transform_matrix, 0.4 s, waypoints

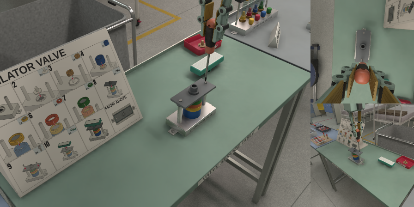R 839 376 294, 0 0 -100, 100 -8 0, 31. Camera 379 1066 736, 53 -54 -66, -71 -70 0
matrix: 0.080 0.997 0.002 0.839 0.997 -0.080 0.000 0.376 0.000 0.002 -1.000 0.294; gripper: 0.031

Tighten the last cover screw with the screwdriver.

matrix: -0.570 0.821 0.000 0.839 0.821 0.570 0.001 0.377 0.001 0.001 -1.000 0.294; gripper: 0.000
